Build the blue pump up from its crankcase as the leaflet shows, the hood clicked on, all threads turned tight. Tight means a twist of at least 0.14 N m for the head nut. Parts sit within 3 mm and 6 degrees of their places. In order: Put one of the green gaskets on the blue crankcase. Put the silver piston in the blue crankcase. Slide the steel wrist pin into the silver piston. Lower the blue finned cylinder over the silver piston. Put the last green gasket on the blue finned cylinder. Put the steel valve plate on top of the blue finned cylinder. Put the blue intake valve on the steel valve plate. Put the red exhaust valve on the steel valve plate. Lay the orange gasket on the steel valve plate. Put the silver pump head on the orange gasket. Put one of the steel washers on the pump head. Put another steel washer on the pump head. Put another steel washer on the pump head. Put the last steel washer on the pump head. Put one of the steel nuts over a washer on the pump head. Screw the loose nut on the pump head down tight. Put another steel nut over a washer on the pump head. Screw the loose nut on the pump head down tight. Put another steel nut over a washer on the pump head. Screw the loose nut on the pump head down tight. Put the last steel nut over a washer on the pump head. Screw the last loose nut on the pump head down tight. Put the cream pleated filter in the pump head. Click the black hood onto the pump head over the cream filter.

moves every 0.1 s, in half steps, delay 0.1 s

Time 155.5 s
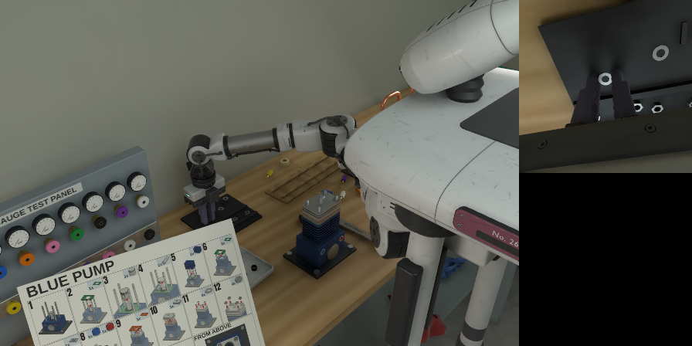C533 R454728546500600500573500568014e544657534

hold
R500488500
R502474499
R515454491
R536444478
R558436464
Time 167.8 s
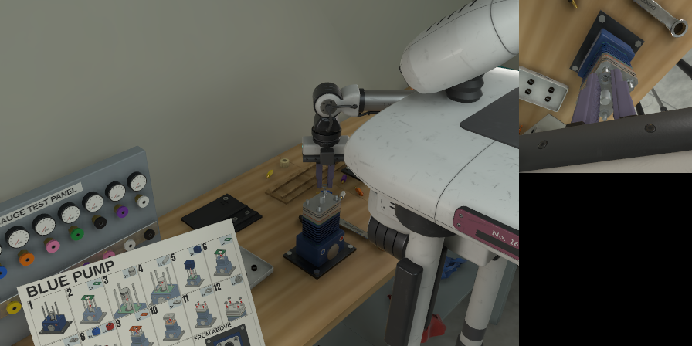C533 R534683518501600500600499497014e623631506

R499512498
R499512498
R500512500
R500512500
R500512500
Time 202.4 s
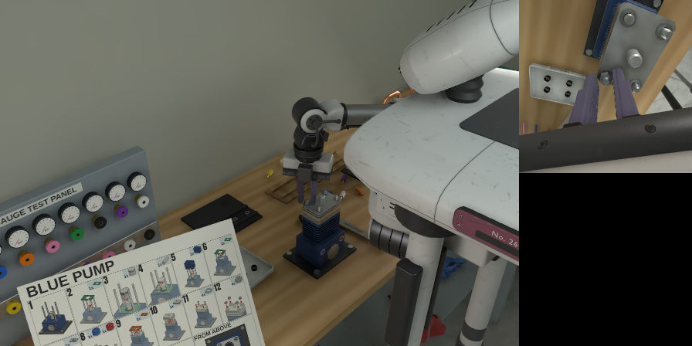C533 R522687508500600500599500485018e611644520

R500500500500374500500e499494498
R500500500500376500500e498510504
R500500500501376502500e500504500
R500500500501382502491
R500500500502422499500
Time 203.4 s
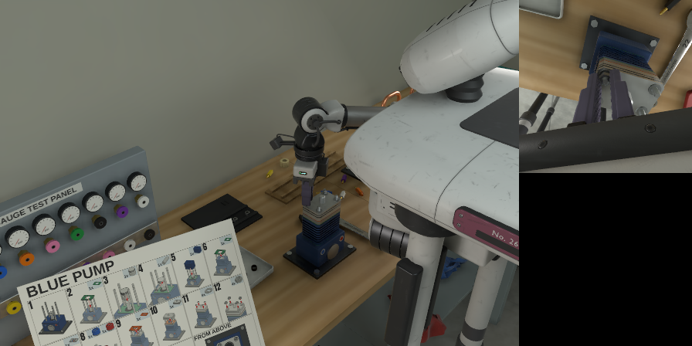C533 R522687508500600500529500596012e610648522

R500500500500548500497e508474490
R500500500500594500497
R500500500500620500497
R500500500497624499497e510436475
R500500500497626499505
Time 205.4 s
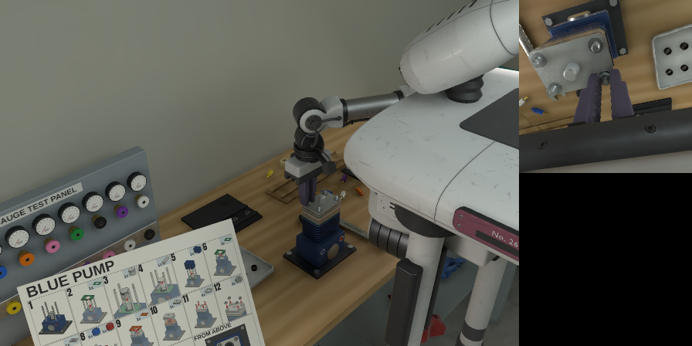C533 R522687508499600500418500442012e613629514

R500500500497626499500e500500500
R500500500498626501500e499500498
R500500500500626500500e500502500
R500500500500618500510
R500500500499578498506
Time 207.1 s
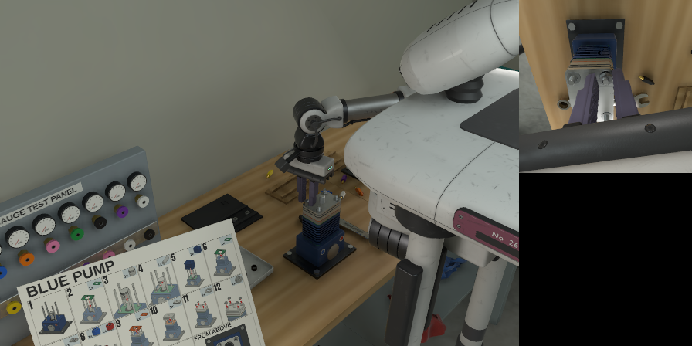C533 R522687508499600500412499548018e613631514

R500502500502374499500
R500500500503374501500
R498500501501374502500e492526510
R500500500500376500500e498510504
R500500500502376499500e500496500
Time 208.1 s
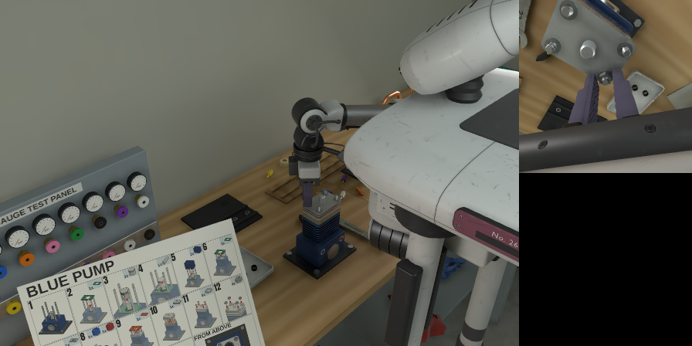C533 R522687508500600500511500401018e611644520

R500500500500376500500e498502501
R500500500502376499500e500496500
R500500500500374500500e498508504
R500500500500374500500e503502501
R500500500500374500500e502496499
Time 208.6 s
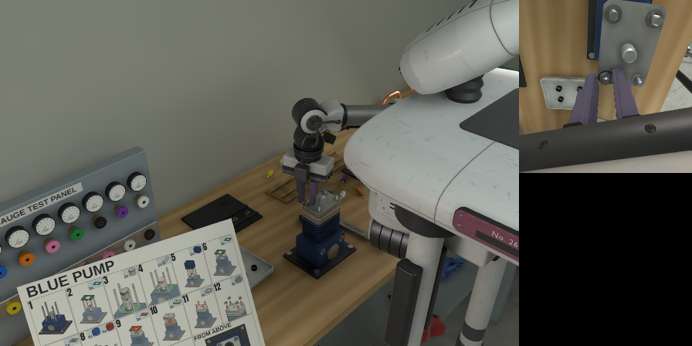C533 R522687508500600500593500463018e611644520

R500500500503374501500e502498499
R500500500501374502500e501496497
R500500500500374500500e497504502
R500500500502376499500e500496500
R500500500502384499491e498506504
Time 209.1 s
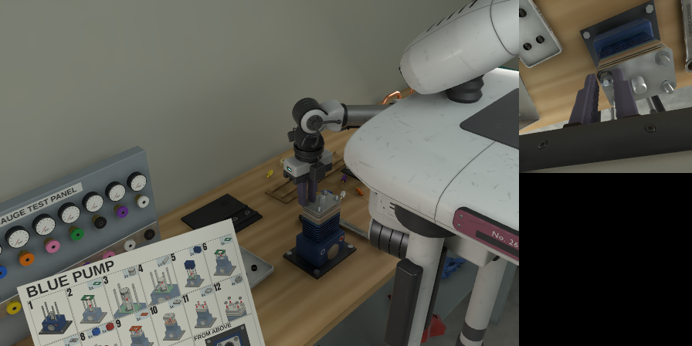C533 R522687508500600500575501566018e611644520

R500500500500424500500
R500500500500466500500
hold
hold
hold
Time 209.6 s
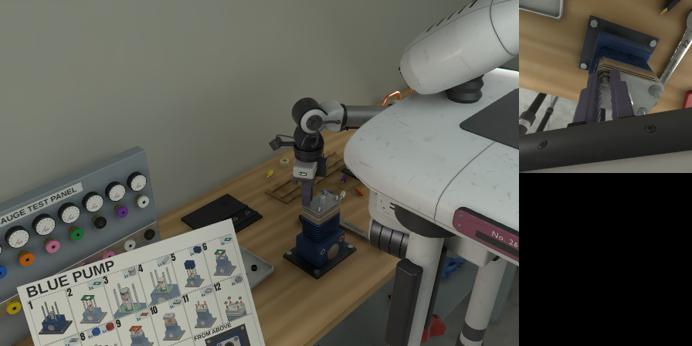C533 R522687508500600500528500596012e610646521

R500500500500510500497
R500500500500550500497e508474490
R500500500498594501497
R500500500498618501497e513440475
R502500499497624499505
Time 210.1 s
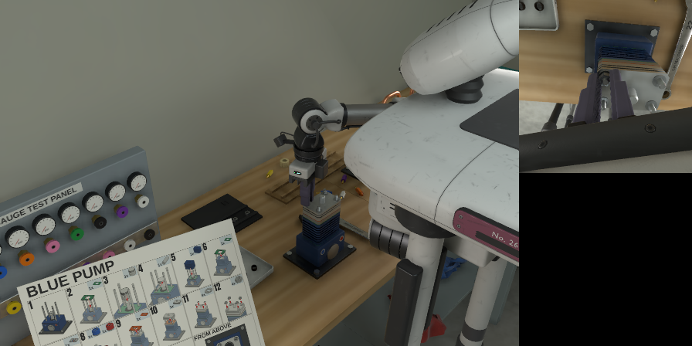C533 R522687508500600500557500582012e611642519

R502500499499626498500
R502500499499626498500e502456480
R502500499499624498500e500470486
R500500500500624500500e501494497
R500500500500626500500e501504502
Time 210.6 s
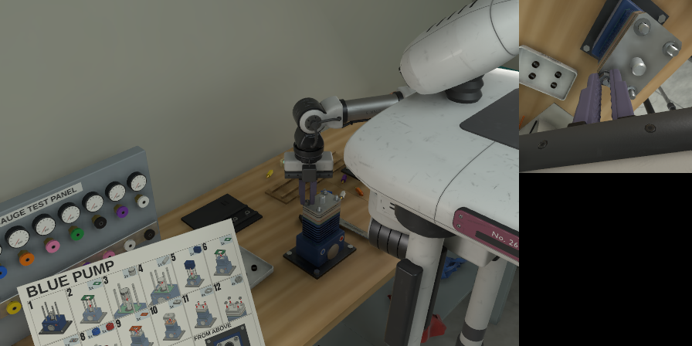C533 R522687508500600500599500488012e613629514

R499500498498626501500e501504502
R499500498498626501500e500502500
R499500498498626501500e500500500
R500500500499626498500e499502503
R500500500497626499500e498502501
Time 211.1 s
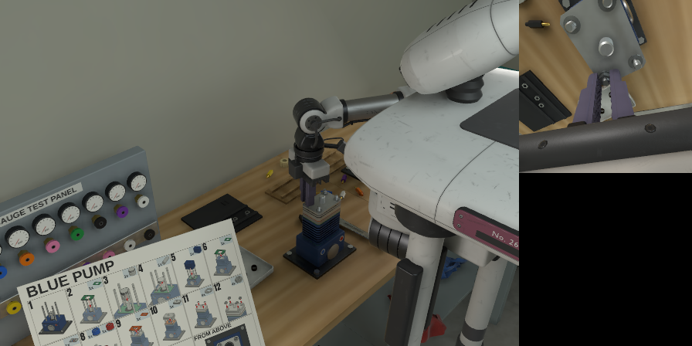C533 R522687508500600500535500406012e613629514

R500500500498624501500e501500497
R500500500500624500500e501504502
R500500500500626500500e498502501
R500500500500626500500e499496498
R500500500500626500500e499498498
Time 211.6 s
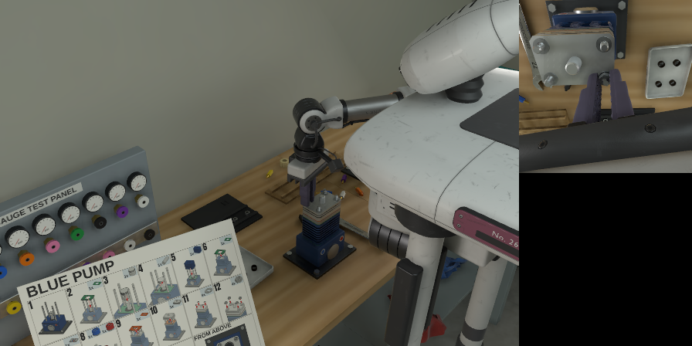C533 R522687508500600500433500426012e613630514

R500500500497626499500e500500500
R500500500497626499500e501502502
R500500500500626500500e498500501
R500500500500626500500e500492496
R500500500499616498510
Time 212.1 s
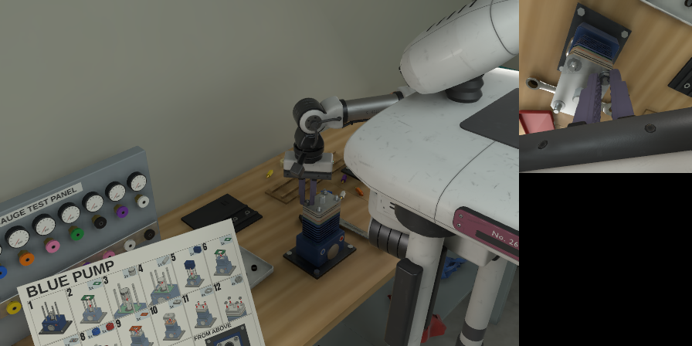C533 R522687508499600500403500525012e613629514

R500500500499576498506
R500500500500532500500
hold
hold
R500500500
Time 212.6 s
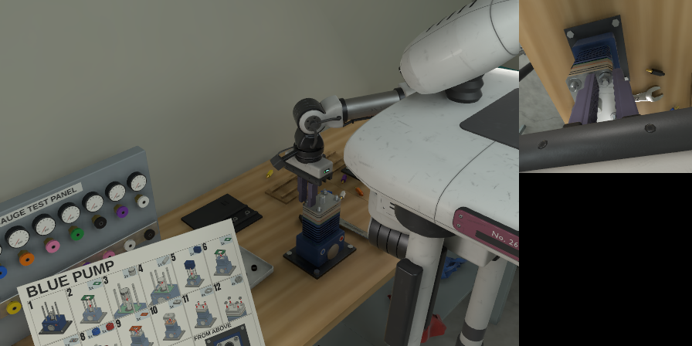C533 R522687508499600500432500573018e613624512

hold
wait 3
R500500500500452500500e501532516
R500500500500404500500
R500500500500376500500
R500500500502376499500
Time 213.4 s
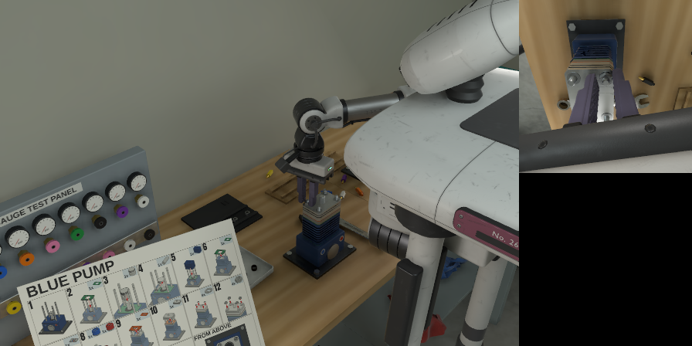C533 R522687508499600500412500548018e613630514

R500500500503374501500e491566527
R500502500501374502500
R500502500500374500500e492546517
R500500500502376499500e494518509
R500500500502376499500e500494500
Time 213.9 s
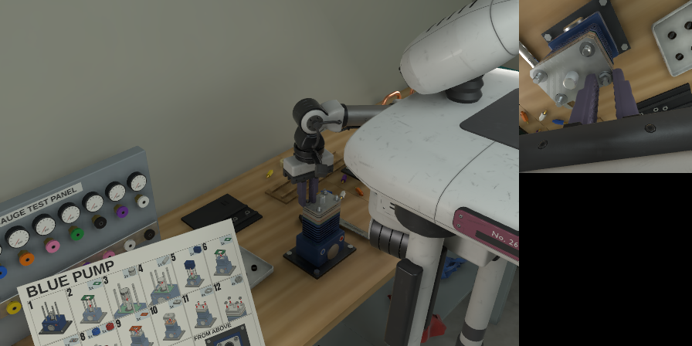C533 R522687508499600500417499444018e611645520

R500500500501374502500e499500498
R500500500500374500500e503494498
R500500500500374500500e499506503
R500500500500376500500e500498500
R500500500501374502500e499500498
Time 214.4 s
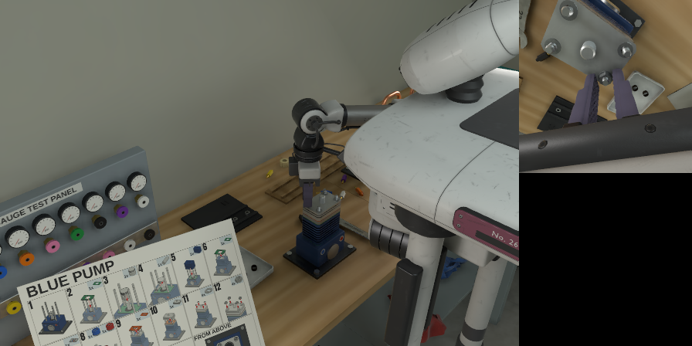C533 R522687508500600500511500401018e611644520

R500500500501374502500e501496497
R500500500501374502500e502494496
R500500500500376500500e498502501
R500500500502376499500e497500502
R500500500502374499500e498506504
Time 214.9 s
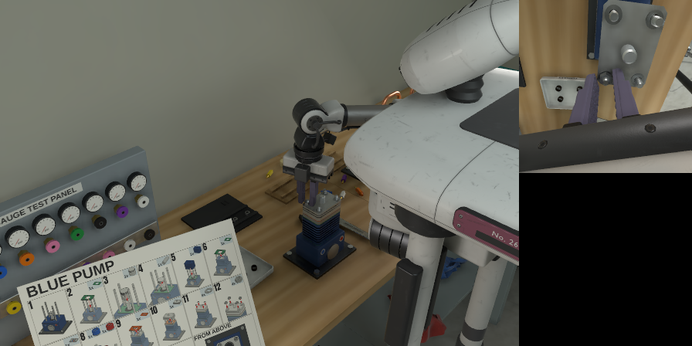C533 R522687508499600500593500463018e611644520

R500500500500374500500e499492498
R500500500500374500500e499508503
R500500500501374502500e501496497
R500500500501374502500
R500500500500382500491e494524509
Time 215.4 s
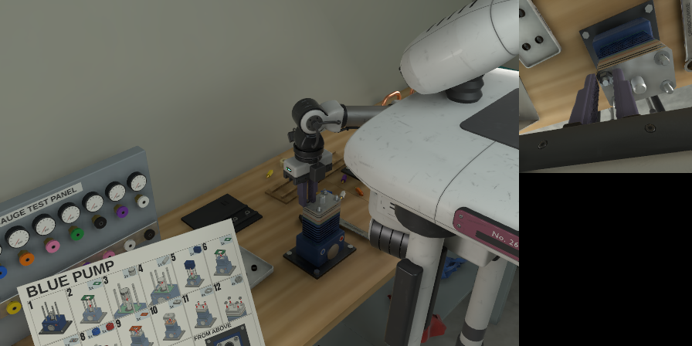C533 R522687508500600500575500566018e611645521

R500500500500424500500
R500500500502468499500
hold
R500500500500508500500
R500500500500550500497
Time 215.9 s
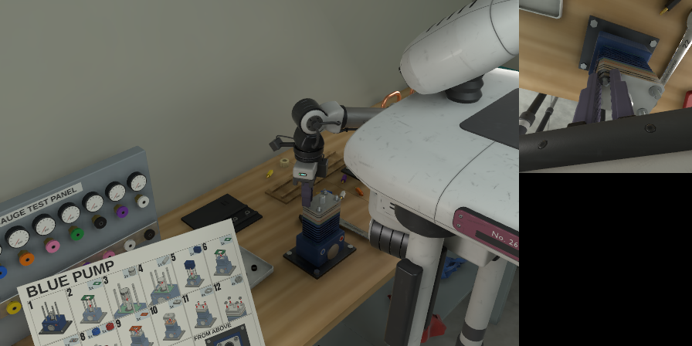C533 R522687508500600500528500596012e610649522

R500500500500594500497
R500500500500620500497
R500500500498624501505
R500500500498626501500e512438474
R500500500498626501500
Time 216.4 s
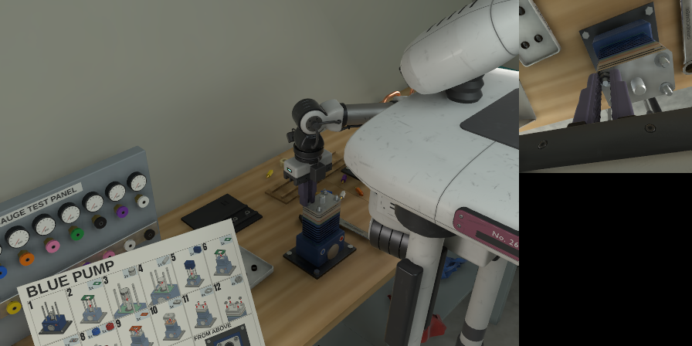C533 R522687508500600500586500551012e612639519

R500500500497626499500e505450478
R500500500497624499500e502474487
R500500500500624500500e501496497
R500500500500626500500e501492494
R500500500500626500500e500498500
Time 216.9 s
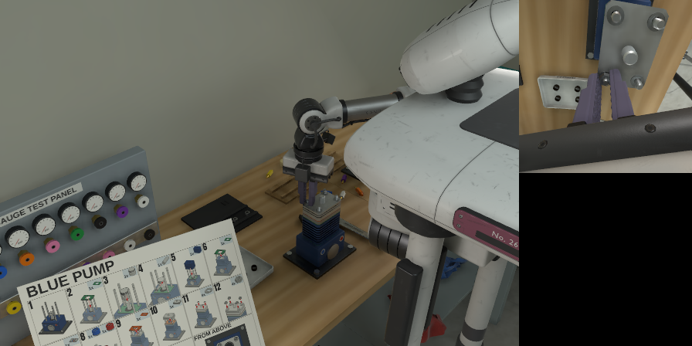C533 R522688508500600500585500447012e613629514

R500500500500626500500e499506503
R500500500500624500500e500500500
R500500500498626501500e500504500
R500500500498626501500e501506502
R500500500497626499500e498500501
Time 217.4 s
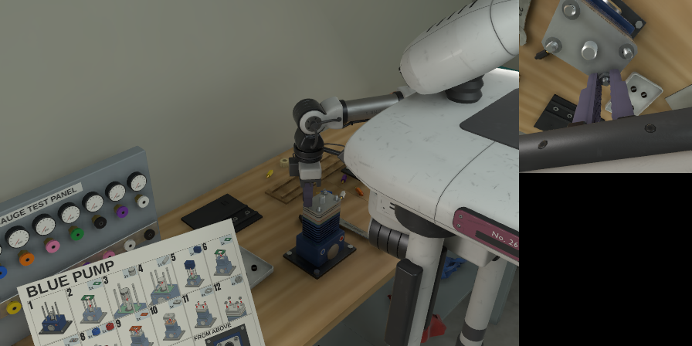C533 R522688508500600500492500400012e613629514

R500500500499624498500e498498501
R500500500499626498500e500490496
R500500500500626500500e500500500
R500500500500626500500e499506503
R500500500500624500500e500500500
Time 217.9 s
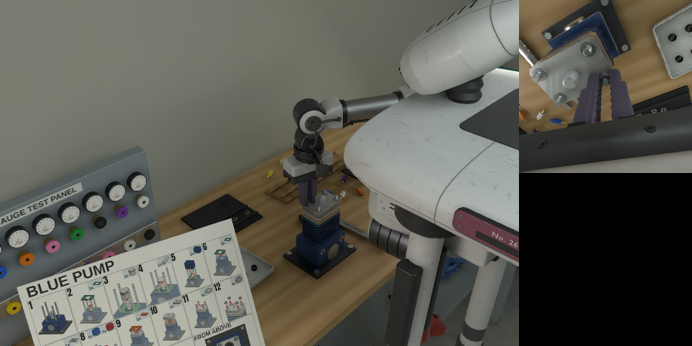C533 R522688508500600500408500461012e613629514

R500500500499626498500e501500502
R500500500497626499500e501492497
R500500500498618501510e500502500
R500500500500578500506e501504502
hold
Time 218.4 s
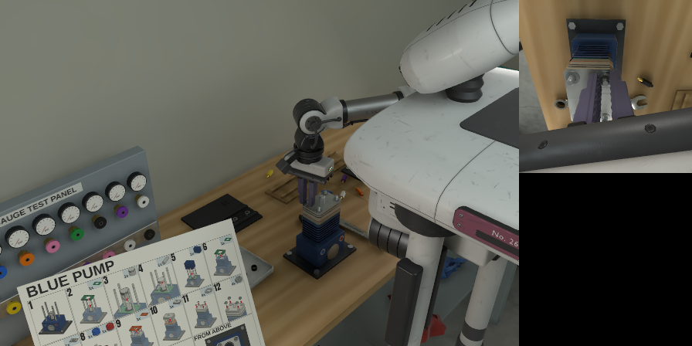C533 R522688508499600500422499562012e613629514

hold
hold
hold
R500500500500494500500
R500500500500454500500
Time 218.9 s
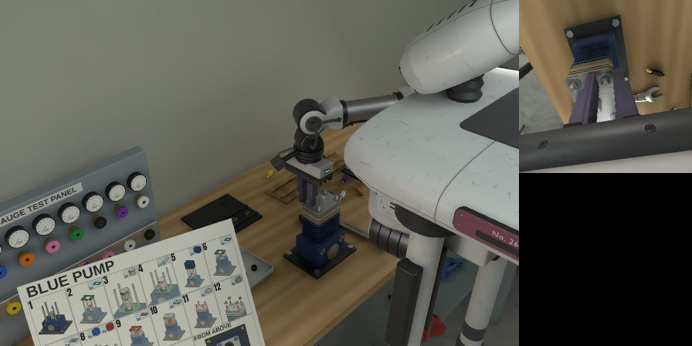C533 R522688508500600500431500572018e613630514

R500500500500410500500
R500500500500386500500e492560526
R500500500500382500500
R500500500503380501500
R500500500503378501500e494536513
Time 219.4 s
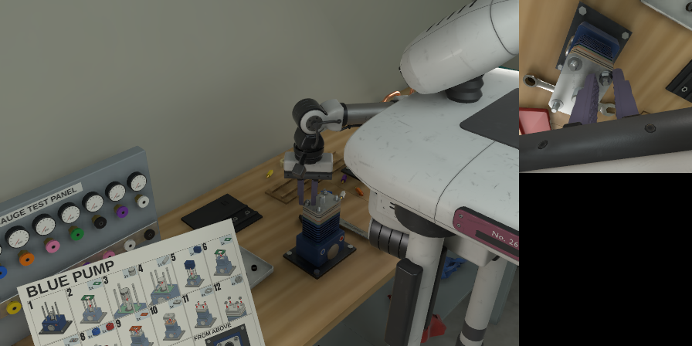C533 R522688508500600499400500500018e612640519

R500500500502380499500e495516508
R500500500500380500500e498502501
R500500500500380500500e498502501
R500500500500388500491e497504502
R500500500500426500500
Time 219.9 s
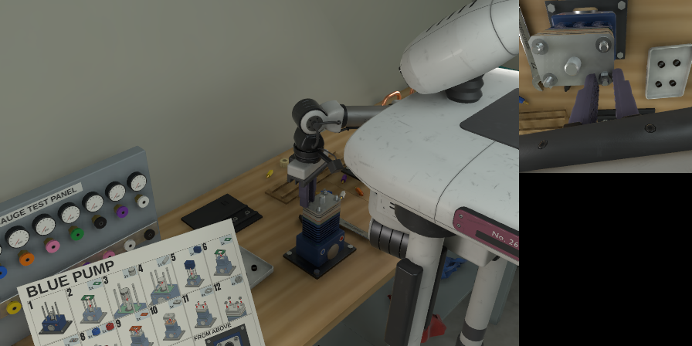C533 R522688508500600500450500413018e611645520

R500500500501468502500
hold
R500500500500500500500
hold
R500500500500508500496
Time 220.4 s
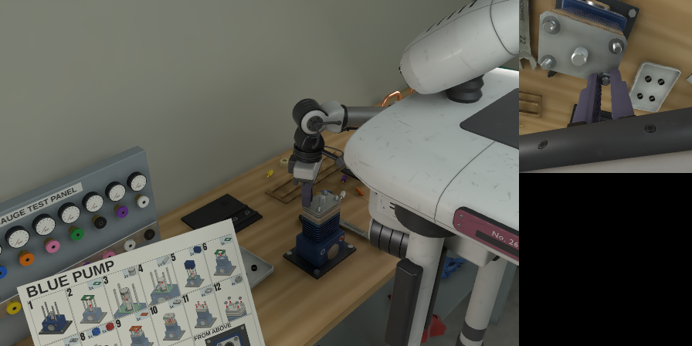C533 R522688508500600500472500404013e611646521

R500500500500542500500
R500500500500580500500
R500500500499602498500
R500500500497606499500
R500500500498606501500
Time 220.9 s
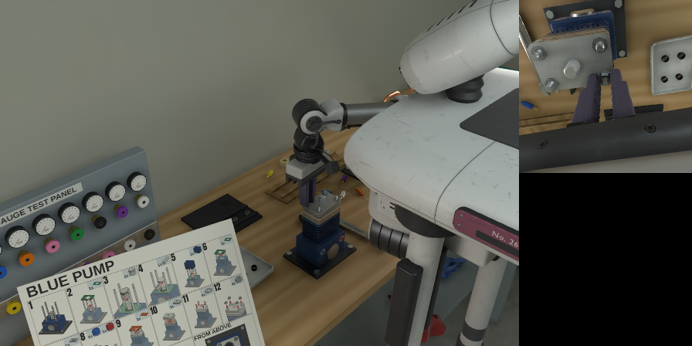C533 R522688508500600500427500432014e612640519

R500500500500600500504
R500500500500566500500
R500500500500526500504
R500500500500504500500
hold
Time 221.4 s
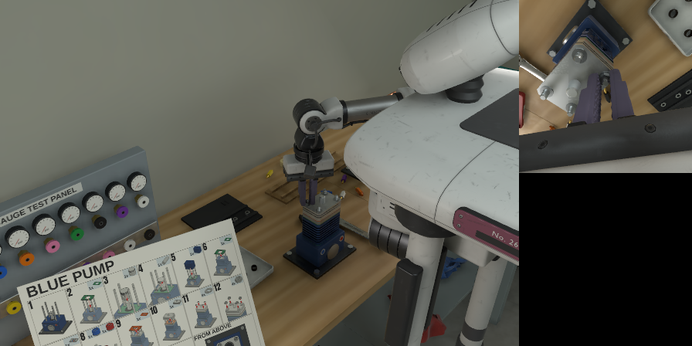C533 R522688508500600500402500481012e613630514

hold
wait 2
R500500500500536500500e501494497
R500500500500574500500e501496497
R500500500500500500500e500500500
hold
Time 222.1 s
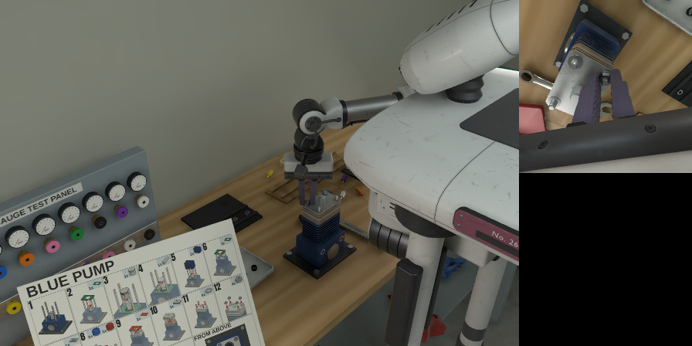C533 R522688508500600500400500509013e613629514

hold
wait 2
R500500500500504500500
R500500500500520500500
R500500500500540500500
R500500500500552500500e500502500
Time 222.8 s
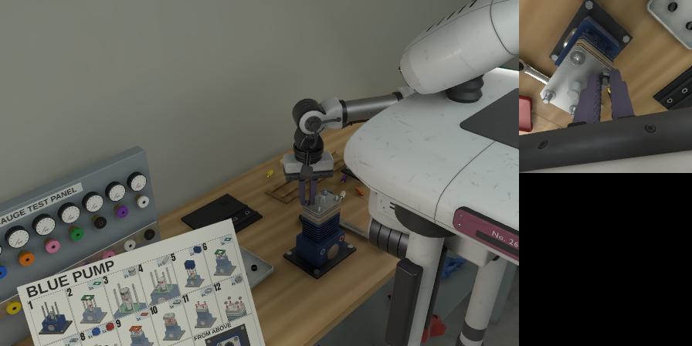C533 R522688508500600500400500492012e613629514

R500500500500552500500e501514506
R500500500500534500500
R500500500500516500500
hold
hold
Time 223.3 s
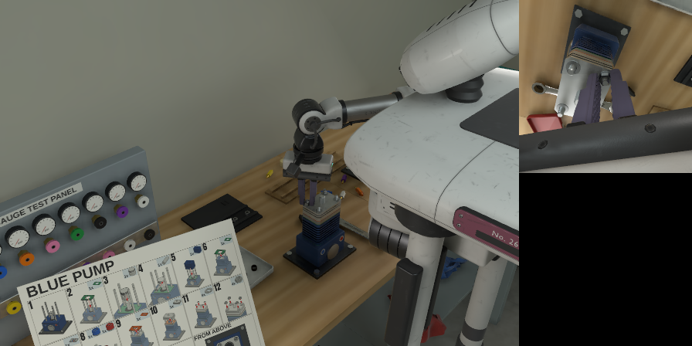C533 R522688508500600500403500524014e612629514

R500500500498500501510
R500500500498500501506
hold
hold
hold
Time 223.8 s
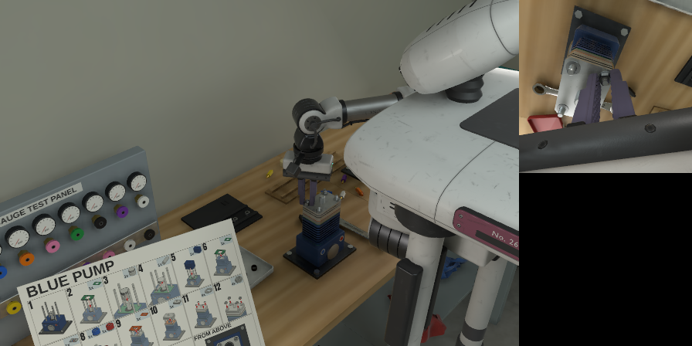C533 R522688508500600500403500524018e613629514

hold
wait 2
R500486500
R498470501
R497448507502492499500
R490434514502482499500
